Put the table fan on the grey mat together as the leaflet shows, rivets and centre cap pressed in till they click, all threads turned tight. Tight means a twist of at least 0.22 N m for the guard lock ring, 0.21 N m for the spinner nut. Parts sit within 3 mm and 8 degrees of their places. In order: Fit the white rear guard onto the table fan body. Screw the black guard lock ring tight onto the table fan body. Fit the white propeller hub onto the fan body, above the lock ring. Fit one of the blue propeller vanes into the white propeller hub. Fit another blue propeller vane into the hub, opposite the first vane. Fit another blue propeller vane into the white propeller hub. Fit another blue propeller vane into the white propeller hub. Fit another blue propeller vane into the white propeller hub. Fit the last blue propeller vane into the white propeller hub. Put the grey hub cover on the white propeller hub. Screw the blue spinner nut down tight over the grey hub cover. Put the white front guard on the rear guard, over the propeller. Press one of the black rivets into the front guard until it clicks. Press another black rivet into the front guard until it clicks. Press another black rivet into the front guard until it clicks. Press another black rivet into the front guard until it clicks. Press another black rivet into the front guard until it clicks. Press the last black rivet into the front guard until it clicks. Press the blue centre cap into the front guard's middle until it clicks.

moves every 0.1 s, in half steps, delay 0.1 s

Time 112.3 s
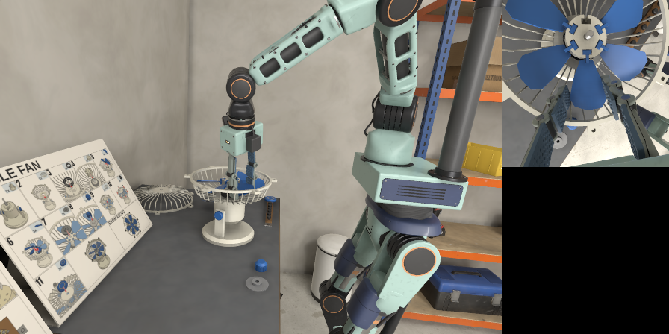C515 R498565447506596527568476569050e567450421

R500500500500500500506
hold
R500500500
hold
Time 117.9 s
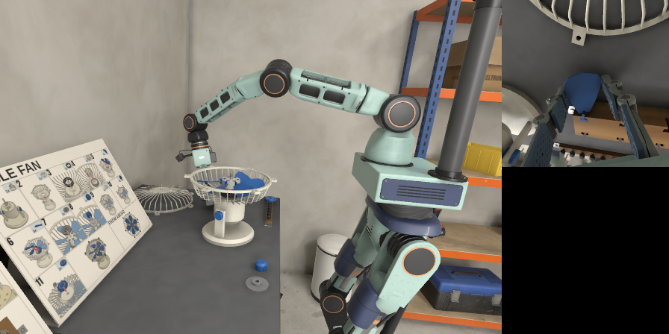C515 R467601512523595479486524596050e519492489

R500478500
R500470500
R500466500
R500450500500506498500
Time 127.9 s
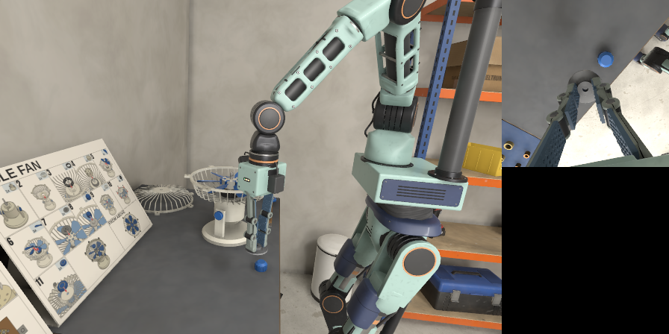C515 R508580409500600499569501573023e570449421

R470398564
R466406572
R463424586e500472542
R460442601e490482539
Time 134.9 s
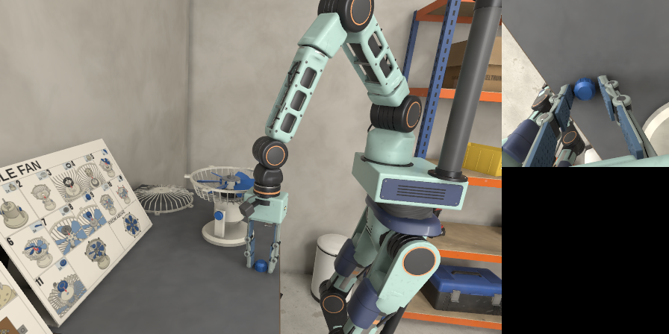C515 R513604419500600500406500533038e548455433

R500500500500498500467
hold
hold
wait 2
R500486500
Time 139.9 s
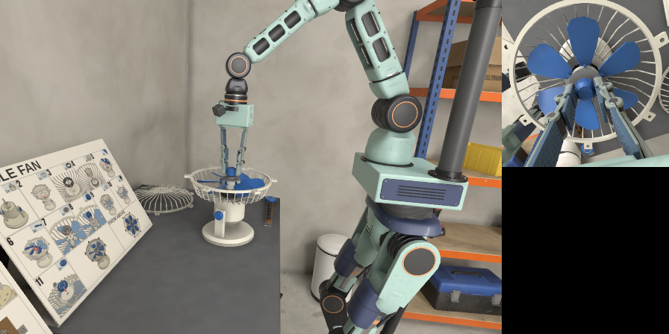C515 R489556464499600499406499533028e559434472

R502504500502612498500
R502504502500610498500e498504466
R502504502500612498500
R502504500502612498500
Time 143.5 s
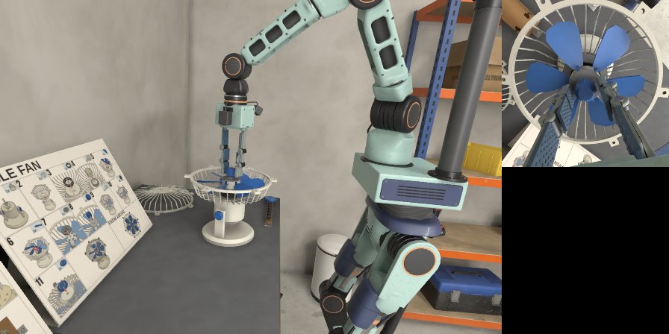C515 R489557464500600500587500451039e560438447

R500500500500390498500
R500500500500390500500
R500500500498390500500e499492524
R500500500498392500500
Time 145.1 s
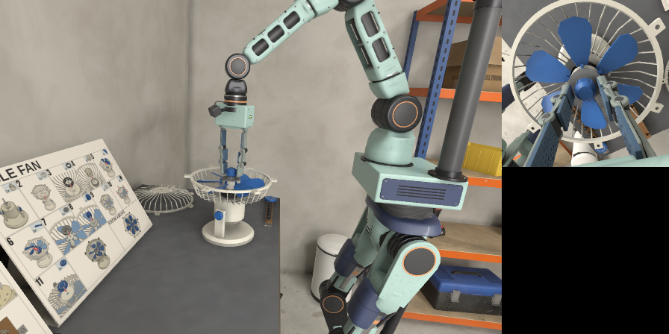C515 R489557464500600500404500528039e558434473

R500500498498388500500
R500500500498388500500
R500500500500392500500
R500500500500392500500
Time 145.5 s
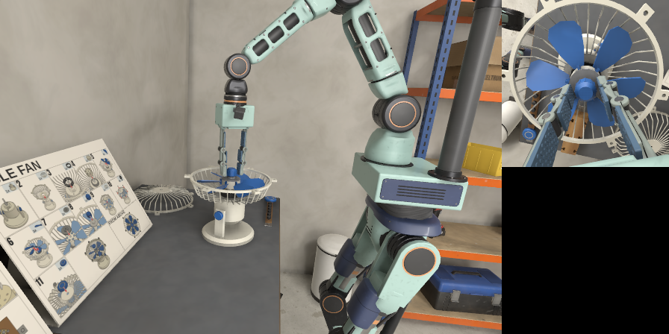C515 R489557464500600500416500446039e558434478

R500500500498390500500
R500500500498394500500
R502500500500408500500
R502500500500430500500
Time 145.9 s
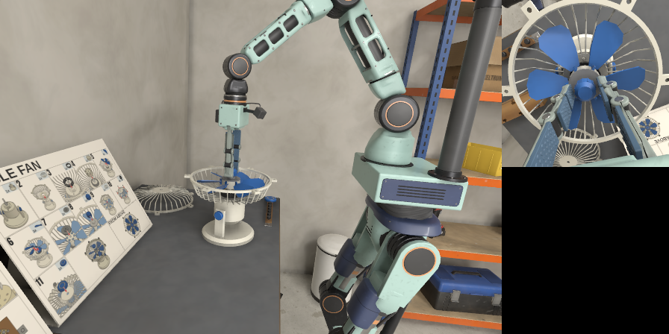C515 R489557464500600500483500401039e557435484

R500500500498460500500
R498502500498488500461
hold
R500500500
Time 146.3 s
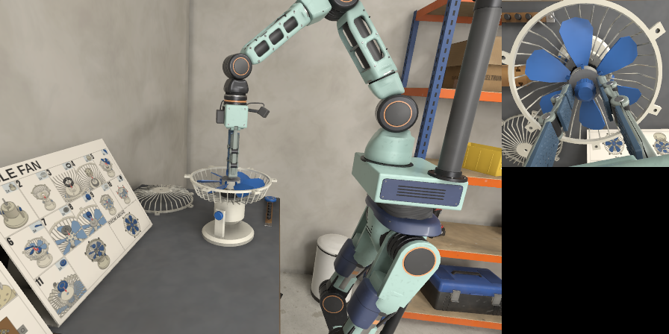C515 R489557464500600500517500401037e556436487

hold
R502500500500506500500
R502500500500530500500
R502500500502558500500
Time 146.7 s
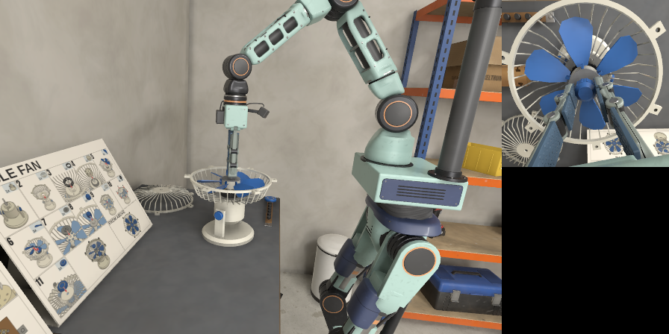C515 R489557464500600500515500401029e557436487

R502500500502584500500
R502500500502602500500
R502500500502608498500
R500500500502610498500
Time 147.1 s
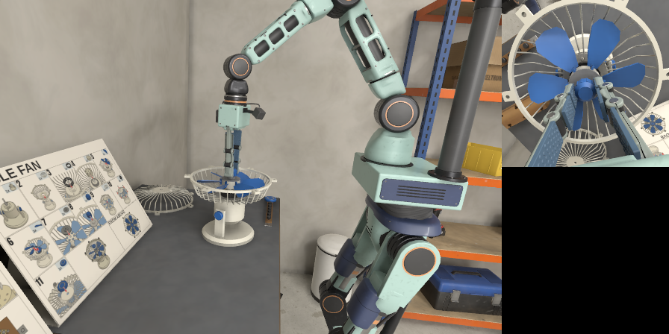C515 R489557464499600500457499410029e557435483

R502500500502612498500
R502500500502610500500
R502500500502612498500
R502500500502612498500
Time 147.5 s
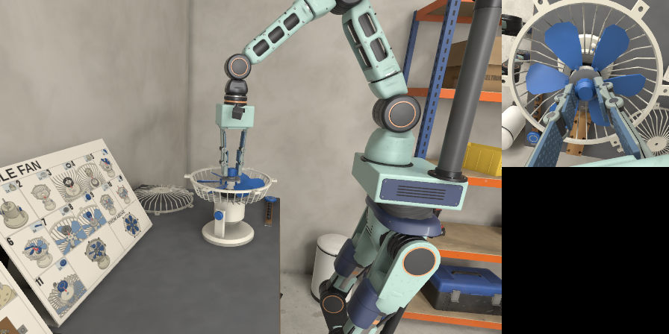C515 R489557464499600499404499471029e558434477

R502500500502608498500
R502500500502610498500
R502500500502610498500
R502500500502610498500
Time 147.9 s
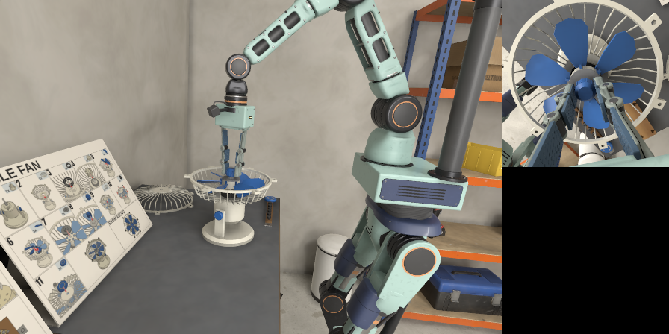C515 R489557464499600500415499553029e559434471

R502500502500612498500
R502500502500610498500
R502500502500610498500
R502500500500612498500e502504466
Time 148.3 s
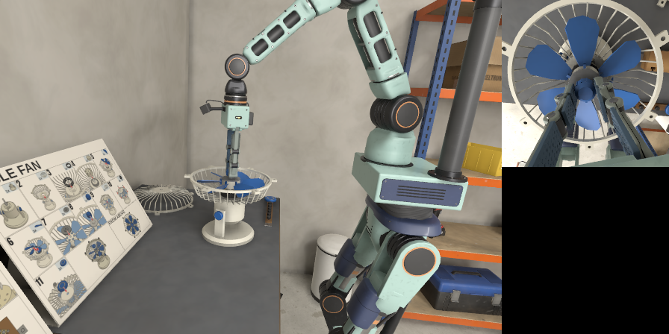C515 R489557464499600500483500599029e559434466

R502500500502612500500
R502500500502612500500
R502500502500608500500
R502500502502610498500
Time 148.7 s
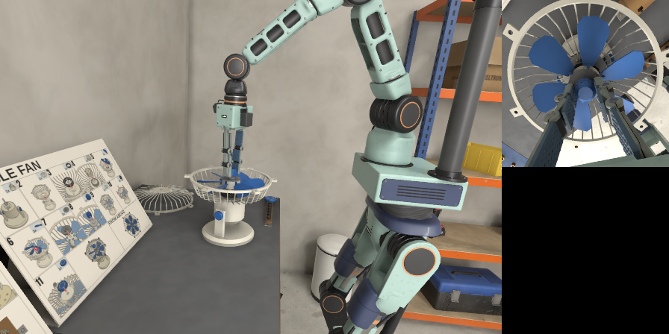C515 R489557464499600500563501578029e560435459

R500500500502610498500
R500500500502612500500
R500500500502610500500
R500500500502612498500
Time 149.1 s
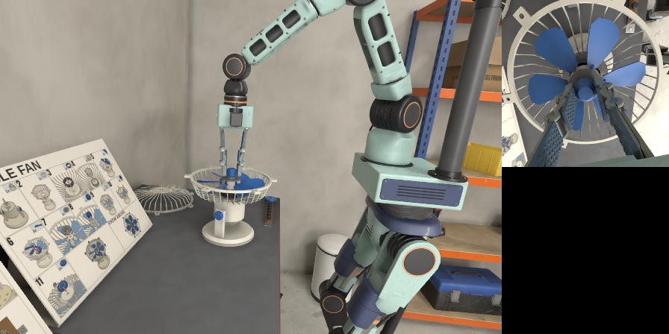C515 R489557464499600500600501506029e560436453

R500500502502612498500
R500500502502610500500
R500500502502608500500
R500500502502608500500
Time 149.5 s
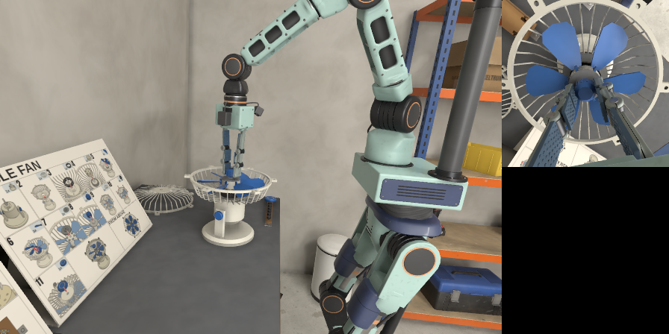C515 R489557464500600500570500429029e560439446

R500498502502592500500
R500498502502572500500
R500498502500540500500
hold
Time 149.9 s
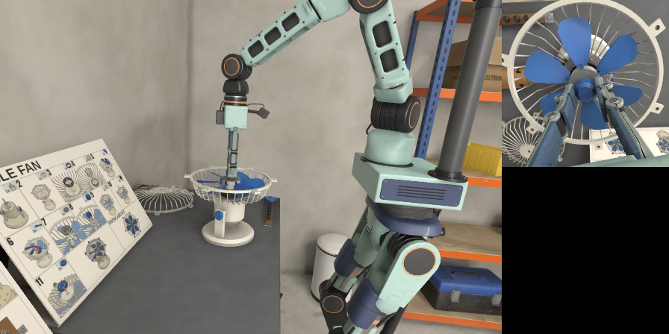C515 R489557464500600500508500400029e560442439

hold
R500498502502498500510
hold
hold
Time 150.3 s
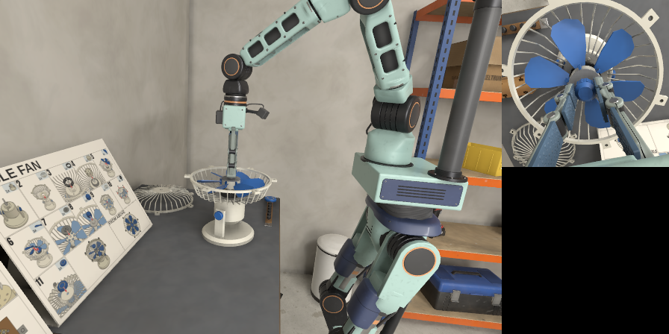C515 R489557464500600500502500400030e560442439

hold
R500502498500496500500
R500502498500472500500
R500500500498442500500e499492514
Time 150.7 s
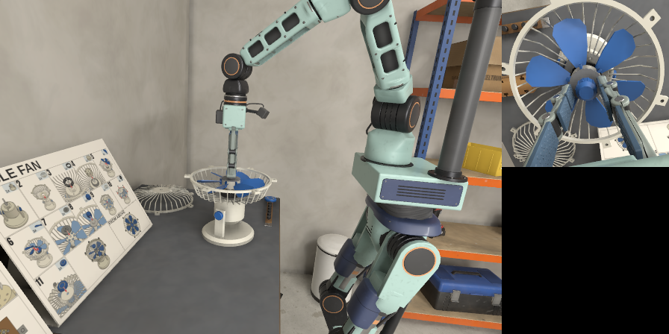C515 R489557464500600500503500400039e560442439

R500500500498414498500
R500500500500398500500
R500500500500392500500
R502500500498390500500
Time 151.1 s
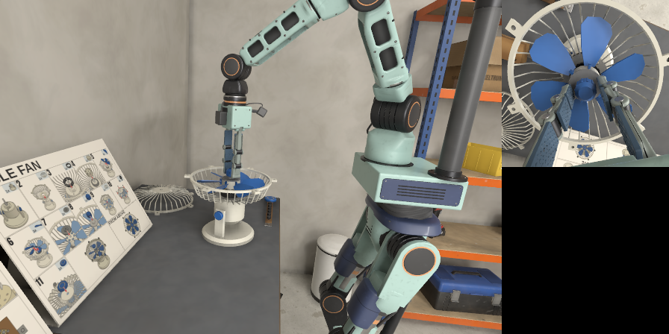C515 R489557464500600500559500419039e560440444

R500500500498388500500
R500500500500390500500
R500500500500392500500
R500498500498390500500
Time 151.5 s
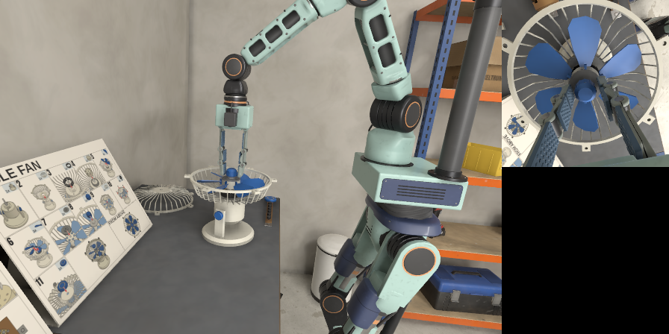C515 R489557464500600500600500490039e560437452

R500500500498390500500
R500500500498390500500
R500500500500390500500
R500500500500390500500
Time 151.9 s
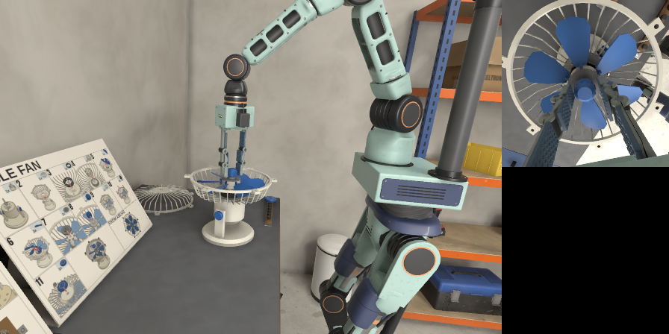C515 R489557464500600500573500568039e559435459

R500500500500392498500
R500500500498392498500
R500500500498390500500
R500500500498390500500
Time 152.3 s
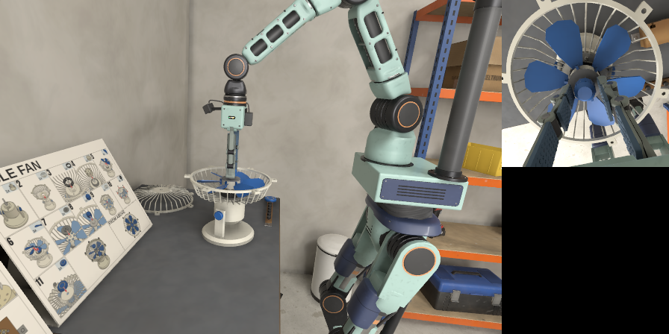C515 R489557464500600500498500600039e559434465

R500500498498390500500e499500518
R500500500498388500500
R502500500500392500500
R500500500500392500500
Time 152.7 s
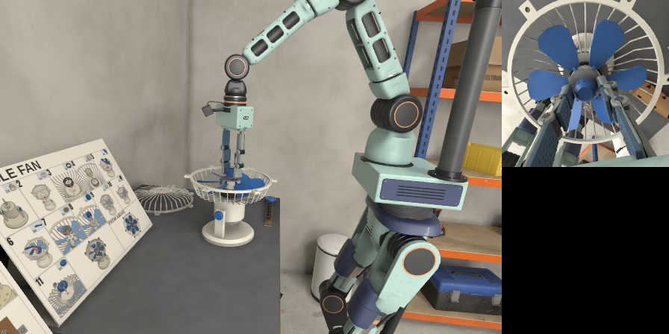C515 R489557464500600500423500564039e558434470

R500500500498388500500
R500500500498390500500
R500500500498392500500
R500500498500390500500
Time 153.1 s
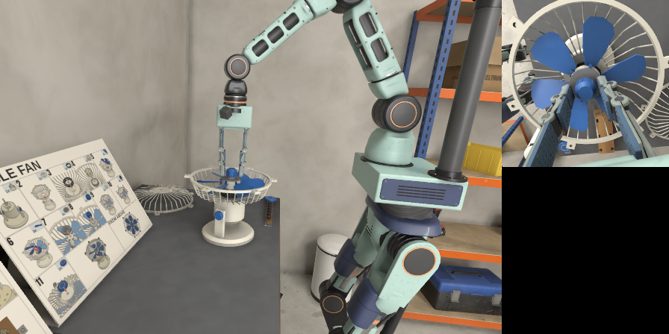C515 R489557464500600500401500486039e558434476

R500500500500390500500
R500500500498390500500
R500500500498392500500
R500500500498394500500
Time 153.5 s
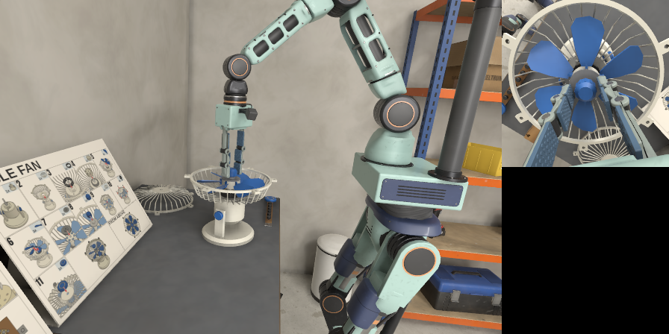C515 R489557464500600500445500416039e557435482

R500500500498410500500
R500500500498430500500
R500502500500460500500
R500500500500488500461
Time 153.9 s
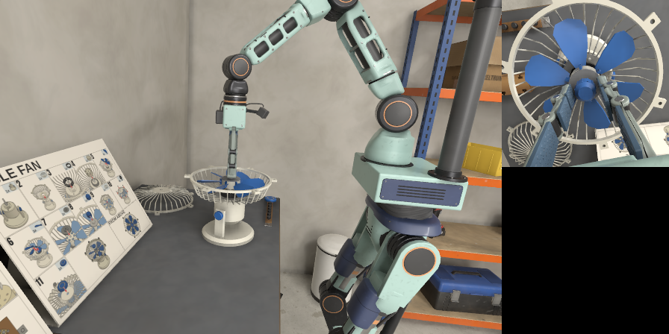C515 R489557464500600500511500401039e556436488

hold
hold
R500500500500500500500
hold
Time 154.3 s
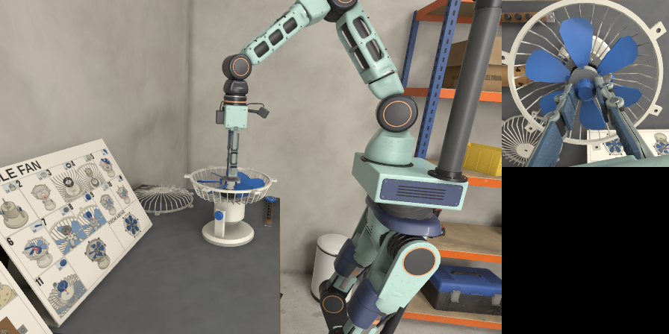C515 R489557464500600500517500401029e556436488

hold
R500500500500506500500
R500502500500530500500
R500502500500558500500
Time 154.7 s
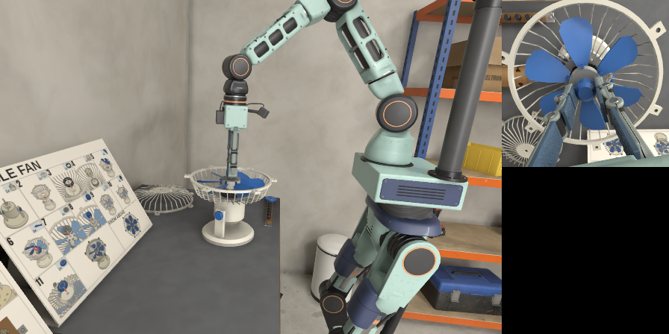C515 R489557464500600500515500401029e556436488

R500502500502584500500
R500502500502600500500
R500502500502608500500
R500502500502610500500
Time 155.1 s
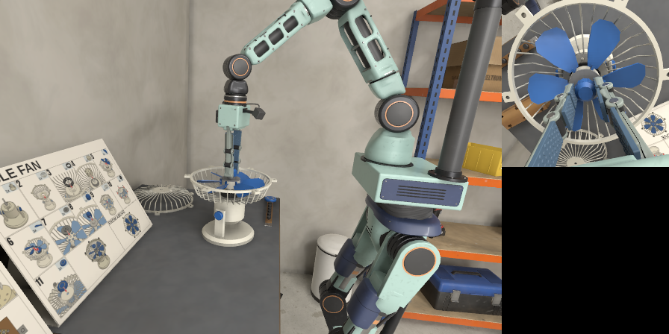C515 R489557464500600499457499410029e557435484

R500502500502610498500
R500502500502608498500
R502502500502612498500
R502502500502610498500
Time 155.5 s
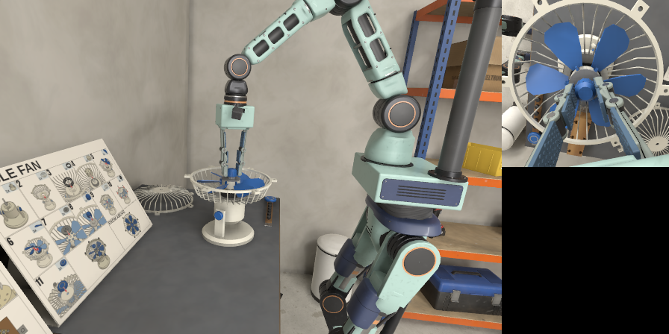C515 R489557464499600499404499472029e558434478

R502502500502612498500
R502502500502610498500
R502502500502612498500
R502502500502612498500
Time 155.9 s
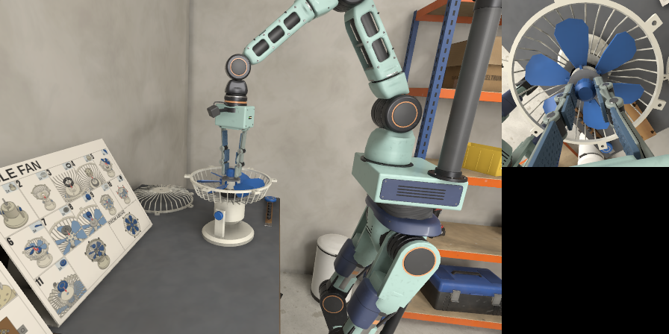C515 R489557464499600500415499552029e558434472

R502504500500610498500
R502504500500610498500
R502504500502610498500
R502504500502610498500
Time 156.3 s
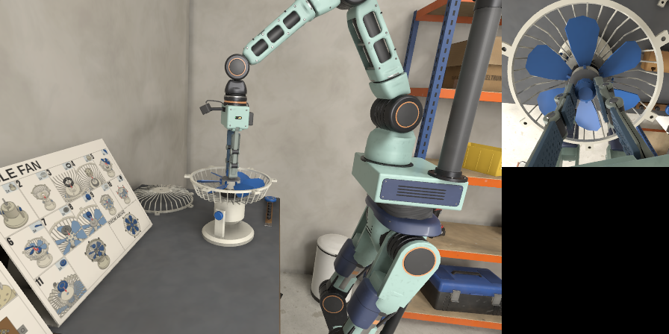C515 R489557464499600500483500599029e559434467

R502504500502610500500
R502504500502612500500e502504464
R502504500502612498500
R502504500502608498500
